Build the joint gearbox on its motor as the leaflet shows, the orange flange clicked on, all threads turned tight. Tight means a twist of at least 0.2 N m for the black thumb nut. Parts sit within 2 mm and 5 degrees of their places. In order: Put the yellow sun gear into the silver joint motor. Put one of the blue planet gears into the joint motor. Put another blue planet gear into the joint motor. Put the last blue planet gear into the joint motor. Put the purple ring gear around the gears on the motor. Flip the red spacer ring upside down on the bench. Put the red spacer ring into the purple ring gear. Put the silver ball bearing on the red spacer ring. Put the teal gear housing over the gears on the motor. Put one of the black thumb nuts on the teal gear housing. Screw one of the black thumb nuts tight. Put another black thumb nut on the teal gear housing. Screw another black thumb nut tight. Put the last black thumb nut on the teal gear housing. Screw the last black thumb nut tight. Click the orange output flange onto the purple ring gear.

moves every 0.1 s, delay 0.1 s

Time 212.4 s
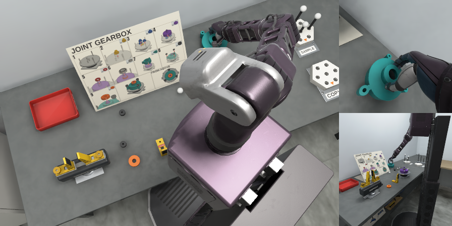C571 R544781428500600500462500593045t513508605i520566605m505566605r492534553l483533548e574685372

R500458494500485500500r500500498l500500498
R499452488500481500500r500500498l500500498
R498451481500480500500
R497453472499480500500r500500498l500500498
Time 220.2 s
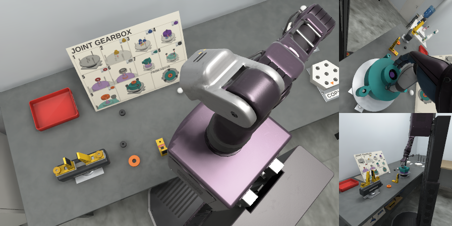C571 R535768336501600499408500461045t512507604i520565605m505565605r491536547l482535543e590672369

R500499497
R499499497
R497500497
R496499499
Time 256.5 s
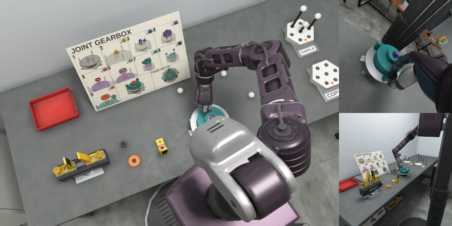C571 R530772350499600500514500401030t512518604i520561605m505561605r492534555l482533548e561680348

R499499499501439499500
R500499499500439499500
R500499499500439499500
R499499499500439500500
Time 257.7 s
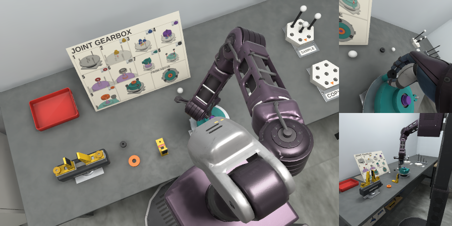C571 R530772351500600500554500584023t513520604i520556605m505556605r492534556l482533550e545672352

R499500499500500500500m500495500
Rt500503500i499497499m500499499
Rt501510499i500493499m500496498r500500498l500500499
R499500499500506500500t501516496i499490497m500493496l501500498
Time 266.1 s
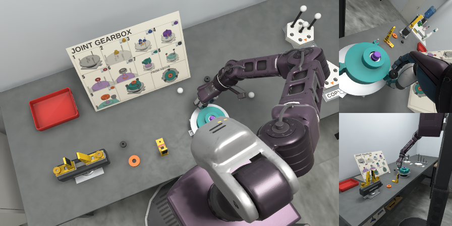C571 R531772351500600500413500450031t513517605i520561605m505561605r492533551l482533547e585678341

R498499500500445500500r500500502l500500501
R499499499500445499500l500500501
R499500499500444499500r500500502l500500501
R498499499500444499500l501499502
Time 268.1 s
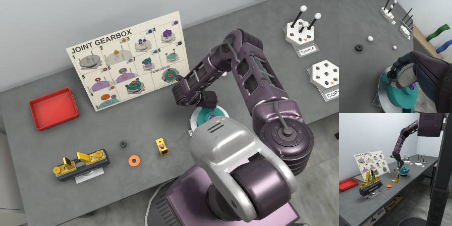C571 R530772351500600500597500524019t513521604i520553605m505553605r492534555l482533549e543673351

Rl501500498
Rr500500498l501501498
Rt502523492i498487496m500490496r500500498
Rt502526490i498486495m500488495r500500498l500500498
Rt502528489i498484494m500487494r500500498l500500498
R499499499500505500500r500500498
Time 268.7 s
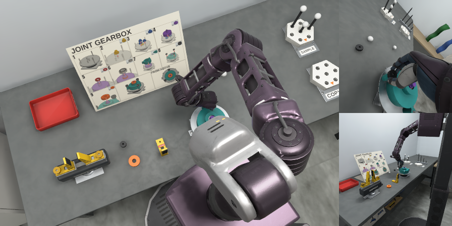C571 R530772351500600500597500524018t513523604i520553606m505553605r492534551l483533546e542673351

R499500499500523500500t502527489r500500498l500501498
R499500499501542500500r500501498
R499500499500553500500
R499499499500555500500
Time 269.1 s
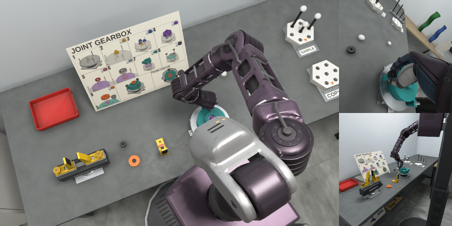C571 R530772351500600500600500495017t512523604i521552605m506554605r492534548l482534544e544675350

R499499499500554500500
R499500498500555500500t505527489m499485493r499501499l500501499
R499500498501554500500
R499499499501555500500
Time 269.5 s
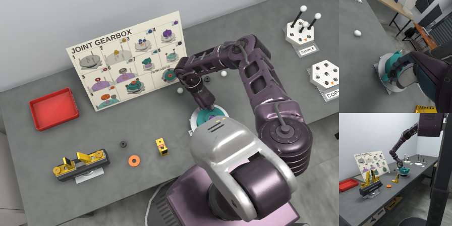C571 R530772351500600500569499427017t511523604i521552605m506554605r492535548l482534543e550679349

R500500499501554500500
R500500499500553501500t506523492i497487495m498487495r500501500e533499497
R500500499500554501500t507520493i497488495m498489495
R499500499500554500500t508524491i497487495m498487494
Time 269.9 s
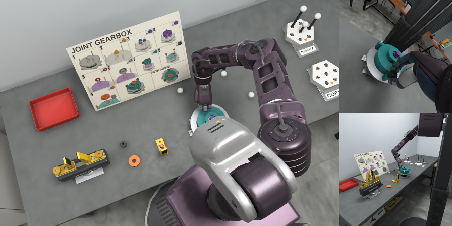C571 R530772351501600500500500400017t510523604i521552605m507554605r491535547l482535542e562680348

R499499499501554500500t508526490i496486495m498486494
R499499499501554500500t509528488i496485494
R499499500500555501500
R499499500500555501500t513528489m500485493
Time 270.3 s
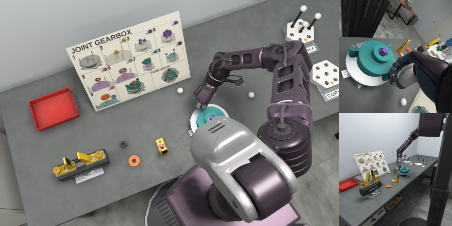C571 R530772350501600500431501427017t508523604i520552605m504554605r492536547l482535542e578678345

R499500500501555500500
R501500498500554500500i497484493m501488494
R501499497500555500500t517527489i497483493m500490495
R502499495500551500500t518526489i497482493m500493497
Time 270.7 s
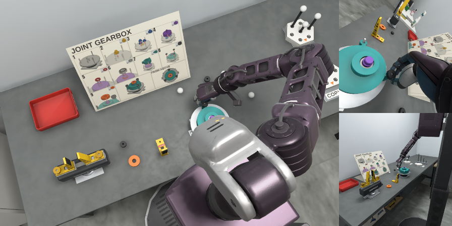C571 R529772352500600500400500495012t505526603i520552605m504548603r492536547l482535542e588675341

R501499491500531500500t509525490i497482494m500492497
R500499489500511500500
Ri497481493m500494498
R499501490499499499500t509516493i497480493m499492497
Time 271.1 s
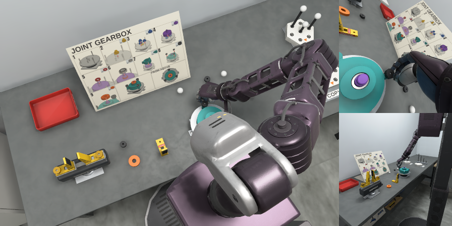C571 R530772353499600501409499542000t507538600i519552606m505543602r492536547l482535542e589673342

Rm499491496
R500501491i498480492m499490495
Rt510517492i501479492m501488494
Rt510513494i503482493m501491495l500500501
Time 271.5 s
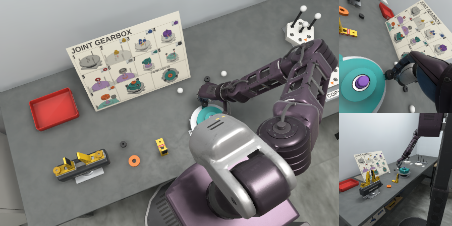C571 R529772353500600501410500543000t504538600i514551606m503545604r492536547l482535542e588672342

R501501492t509499501i505492497m504502499r500500503l500499503
Rt506484504i505507499m503512501r500498506l501498506
Rt506479504i500510499m502516501r500498507l501498506
Rt507475505i500511499m501513501l500499504
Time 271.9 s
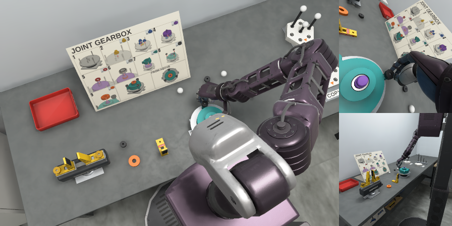C571 R530772353500600501410500543000t506538600i519553606m504548604r492535550l482534545e588672342

Rt509475505l500499502
Rt512476504i500502500r500500501l500500501
Rt506492500r500500501
Rt500503500
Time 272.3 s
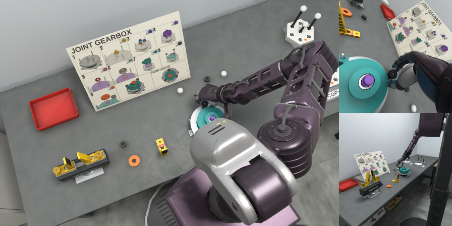C571 R530772350500600500409500542037t513512605i520563605m505561605r492534555l482533550e588673342

Rt497505500i500502500m500503500
R499493498
R499483499
R500477507500504500500
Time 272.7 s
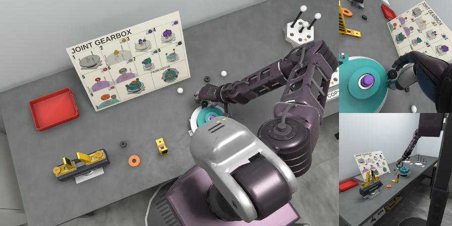C571 R530771351500600500409500541037t513514605i520564605m505563605r492534555l482533550e588672342

R502478518500512500500
R504485531500518500500
R507493542500520500500
R507499549500520500500
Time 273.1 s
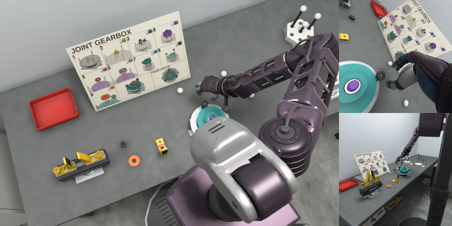C571 R531763357500600500416500554038t513514605i520564605m505564605r492534555l482533550e590666344

R507503551500520500500
R507510549501521500500
R506520542501521499500
R505528530501521499500
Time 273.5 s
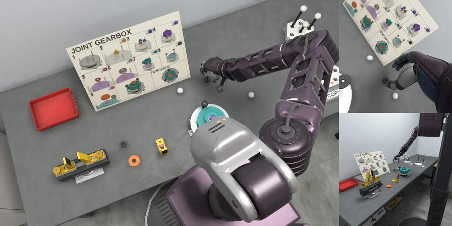C571 R534765378500600499434500575038t513514605i520564605m505564605r492534555l482533550e586667346

R502532519501520500500
R501532508501517500500
R500528502500512500500e481524495
R500519499500507499500
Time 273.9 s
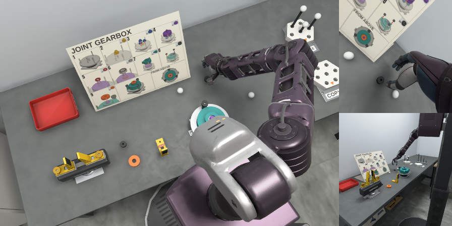C571 R535777387500600500457500590038t513514605i520564605m505564605r492534555l482533550e577678345

hold
R500502498
hold
hold
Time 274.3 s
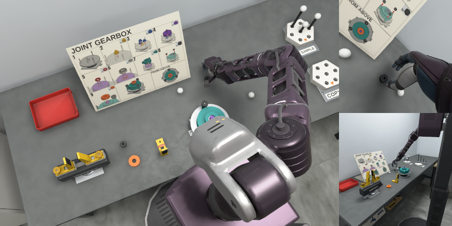C571 R535782387500600499462501593038t513514605i520564605m505564605r492534555l482533550e574682344

R499508497
R499516496
R499520496
R500520497t500506500i500495500m500495500
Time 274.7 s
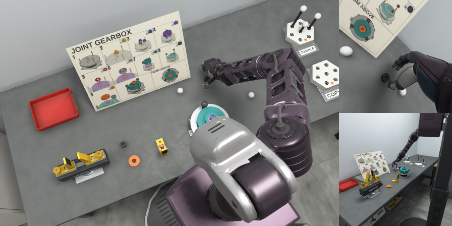C571 R535785386500600499462501593038t513514605i520564605m505564605r492534555l482533550e572685343

R500517498501500500500
R499512499t500506500i500495500
R499507499t500505500i500495500m500495500
R500504499t500505500i500495500
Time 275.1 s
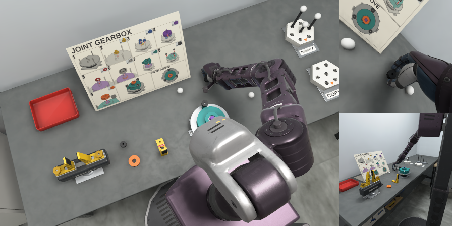C571 R535792386500600500462500593028t513519605i520560605m505560605r492534555l482533550e569692339

Rt500505500i500495500m500496500
Rt500503500i500495500m500495500
Rt500504499i500498500m500499500
Rt501510497i499496499m500497499r500500499l500500499
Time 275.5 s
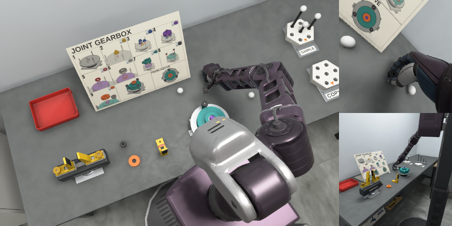C571 R535793386500600500462500593020t513522605i520555606m505555606r492534555l482533550e568693338

Rt501516495i499494498m500495498r500500497l500500498
Rt501517495i499493497m500494497l501500498
Ri499491497m500492497l501500498
R499495499r500500498l501501498
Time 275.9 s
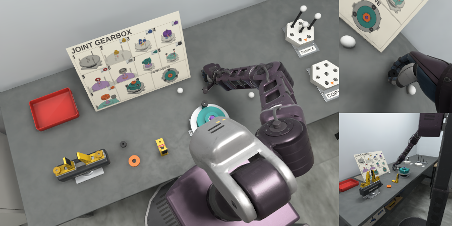C571 R536793386500600500462500593018t513524604i520555605m505556605r492534553l482533548e568693338

R499487499r500500498
R499479500t502516495r500500498l500500498
R500474500
R500474499r500500498l500500498e513475512
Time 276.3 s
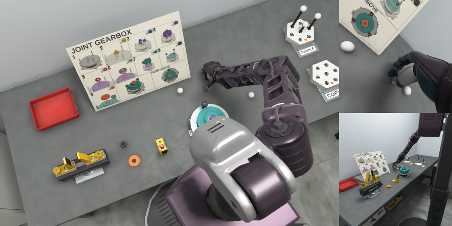C571 R535788386500600500462500593018t513524605i520555605m505555605r492534551l482533546e571689340

R500477498e510478510
R500483499
Rr500501498l500501499
hold
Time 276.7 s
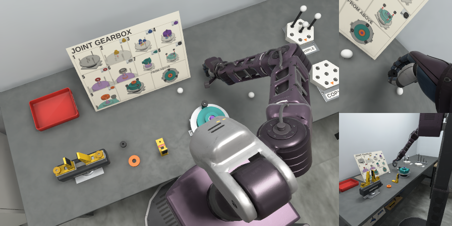C571 R535780386500600500462500593018t513524604i520555605m505555605r492534549l482534544e575680344

R499499499
hold
B500500499
B497504490
B491510473
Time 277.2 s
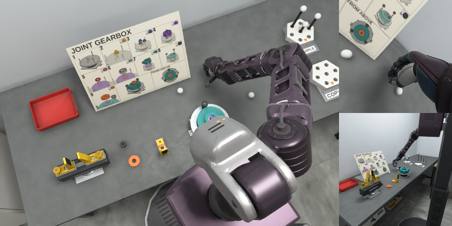C571 R536780386500600500463500593018t513524604i520555605m505555605r492535548l482534543e576680344

B486516456
B483520445
B482522440
B483521444
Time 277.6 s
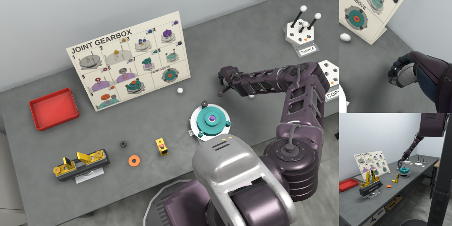C571 R553779374500600500476500597018t513524604i520555605m505555605r492535548l482534543e585679330

B486516456
B491511471
B497504489
hold
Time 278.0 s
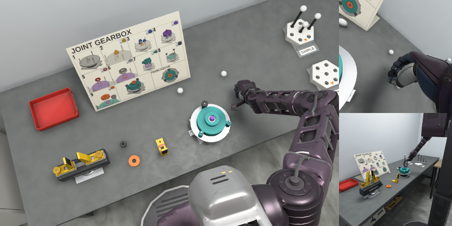C571 R565779362500600500487500599018t513524604i520555605m505555605r492535548l482534543e593680313

hold
hold
hold
R498488497500492500500
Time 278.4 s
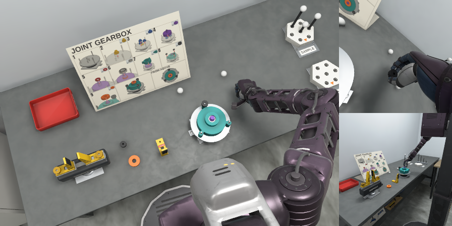C571 R565780363500600500487500599018t513524604i520555605m505555605r492535548l482534543e593680313

R498477497500484500500
R498467495500480500500
R495462489500480500500
R490461477500480500500
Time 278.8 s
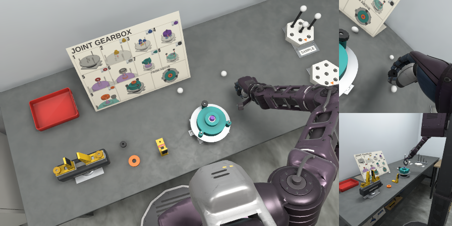C571 R564770362500600500467500594018t513524604i520555605m505555605r492535548l482534543e598673313

R484465465500480500500
R479477454500479500500e517480491
R477491451499479500500
R478501454499480500500
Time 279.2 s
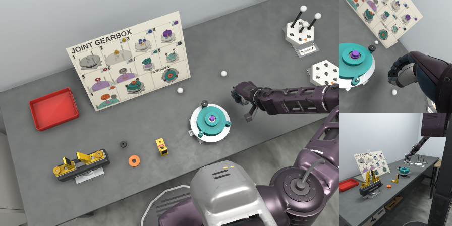C571 R558758347501600501442500581018t513524604i520555605m505555605r492535548l482534543e607662310

R481506461499481500500
R488513474499485500500
R494518487499490501500
R497514496
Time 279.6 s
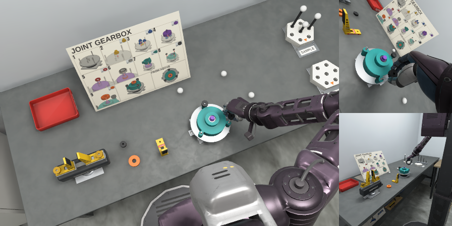C571 R552762334501600500424500565018t513524604i520555605m505555605r492535548l482534543e608664308

R498505499500498500500
hold
R499499499
hold
R500502499
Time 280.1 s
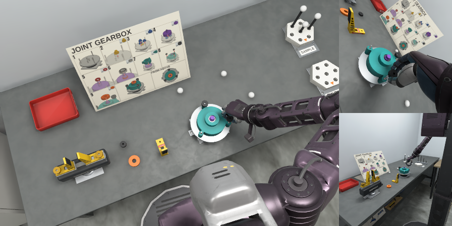C571 R552765334500600500422500563018t513524604i520555605m505555605r492535548l482534543e607666308

R501506499
R502509499
R501509498t503515496m500492497r500501499l500501499
R500506499
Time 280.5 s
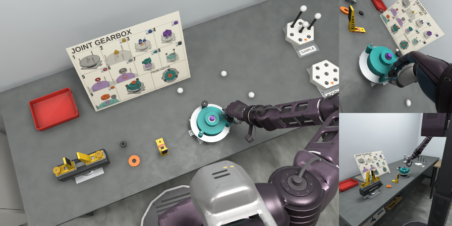C571 R552767333501600500422500563018t513524604i520555605m505555605r492535548l482534543e607668307

R499503500
R498501500
hold
Rt500516495m500493497r499501500
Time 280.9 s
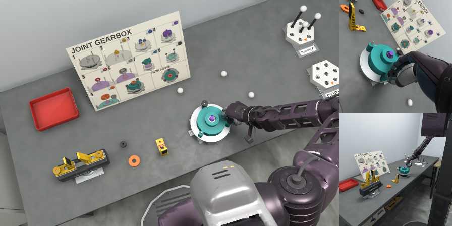C571 R552769333500600500422500563018t514524605i520555605m505555605r492536547l482535543e606670307

R499500498
R500501498
hold
R501500500
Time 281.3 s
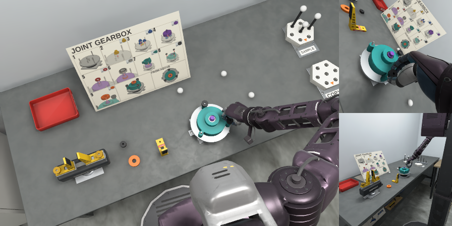C571 R552769333500600500422500563018t514524605i520555605m505555605r491536547l482535543e606670306

R500500501
R499502501
R498504500
R498504499
